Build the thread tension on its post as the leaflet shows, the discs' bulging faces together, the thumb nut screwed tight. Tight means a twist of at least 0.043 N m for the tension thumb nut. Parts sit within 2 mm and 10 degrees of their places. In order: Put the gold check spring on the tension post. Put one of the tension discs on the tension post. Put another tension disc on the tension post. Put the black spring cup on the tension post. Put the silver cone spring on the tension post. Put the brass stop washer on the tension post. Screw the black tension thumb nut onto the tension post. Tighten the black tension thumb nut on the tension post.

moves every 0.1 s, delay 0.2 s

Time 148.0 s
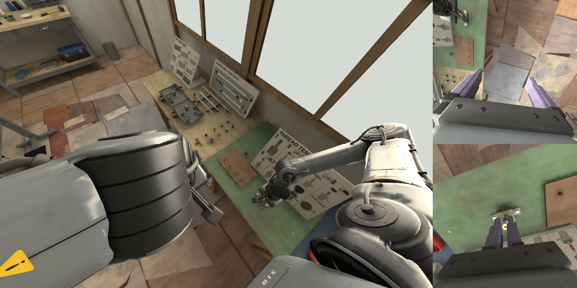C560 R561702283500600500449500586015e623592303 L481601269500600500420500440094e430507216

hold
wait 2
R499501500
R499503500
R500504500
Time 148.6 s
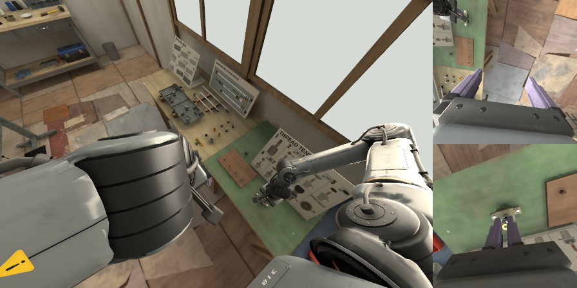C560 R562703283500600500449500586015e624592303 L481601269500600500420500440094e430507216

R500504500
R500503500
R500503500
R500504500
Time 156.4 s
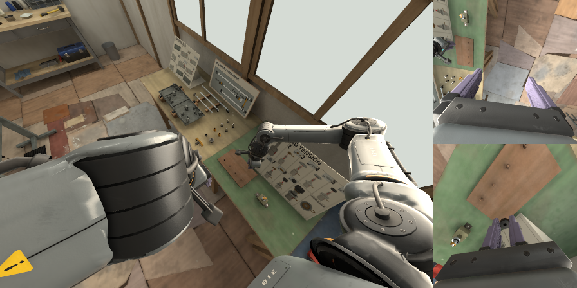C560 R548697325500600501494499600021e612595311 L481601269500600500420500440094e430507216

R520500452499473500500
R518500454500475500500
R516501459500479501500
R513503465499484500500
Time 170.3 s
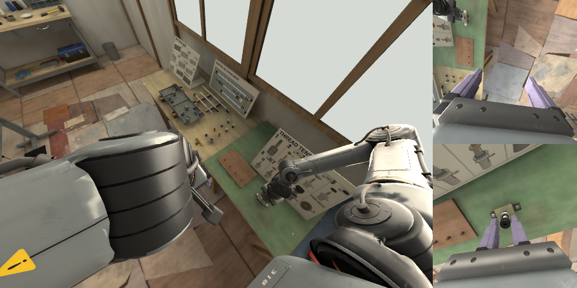C560 R564704284500600500562500422028e625591302 L481601269500600500420500440094e430507216

R500500500500445500500
R500500501500445500500
R499500500500445500500
R499500500500445500500
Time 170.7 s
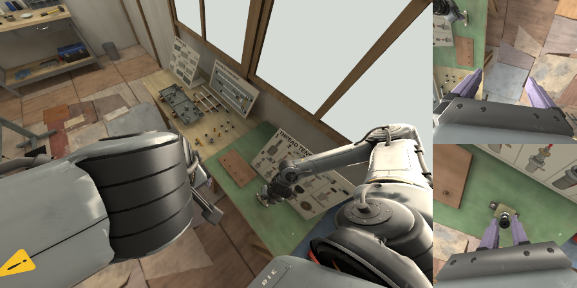C560 R564704284500600500600500494028e625591302 L481601269500600500420500440094e430507216

R500500500500445500500
R501500500500445500500
R501500500500445501500
R500499500500445501500
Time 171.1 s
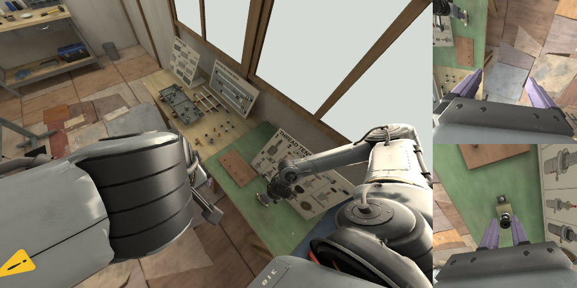C560 R564704284500600500578500562028e625591302 L481601269500600500420500440094e430507216

R500499500500445500500
R500500500500445500500
R500501500500445500500e497498504
R500500500500447500500
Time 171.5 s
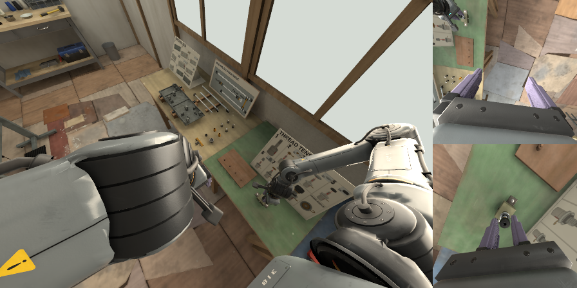C560 R564703284500600500506500600028e625590302 L481601269500600500420500440094e430507216

R499500500500457500500
R500500499500469500500
R500500500500483500500
hold
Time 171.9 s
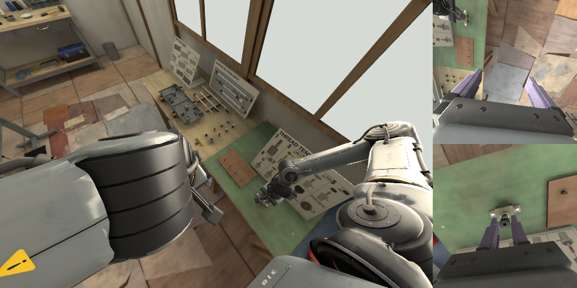C560 R564704284500600500435500576028e624590303 L481601269500600500420500440094e430507216

hold
R500500500500500500488
hold
hold
hold
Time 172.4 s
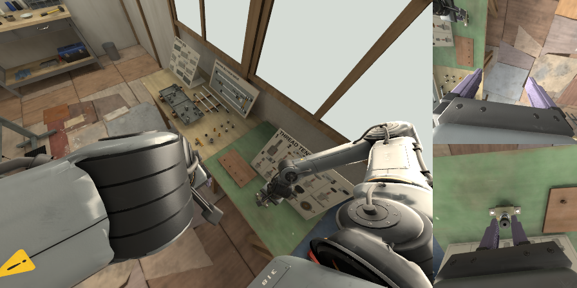C560 R564704284500600500432500573028e624590303 L481601269500600500420500440094e430507216

R500500500500502500500
R500500500500512500500
R500500500500524500495
R500500500500538500500
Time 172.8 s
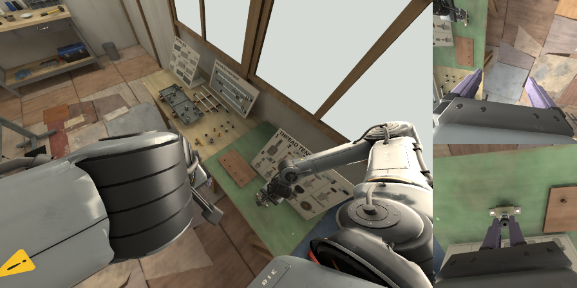C560 R564704284500600500438500578021e624590303 L481601269500600500420500440094e430507216

R500500500500549500500
R500500500500554500500
R500500500500555500500
R500500500500555500500
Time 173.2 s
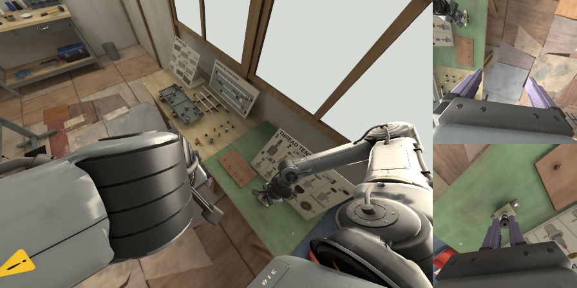C560 R564704284500600500501500600021e624590303 L481601269500600500420500440094e430507216

R500500500500555500500
R500500500500555500500
R500500500500555500500
R500500500500555500500
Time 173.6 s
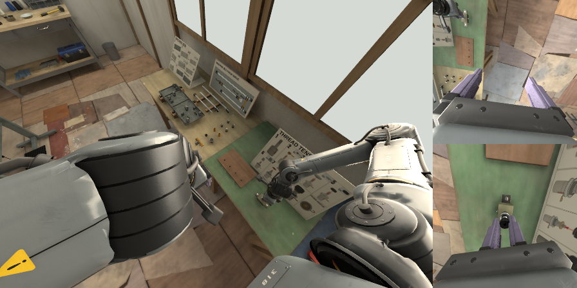C560 R564704284500600500575500566021e625590302 L481601269500600500420500440094e430507216

R500500500500555500500
R500500500500555500500
R500500500500555500500
R500500500500555500500
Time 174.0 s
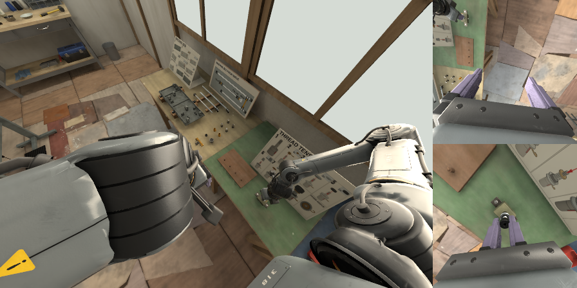C560 R564704284500600500599500488021e625591301 L481601269500600500420500440094e430507216

R500500500500555500500
R500500500500555500500e498500502
R500500500500555500500
R500500500500555500500
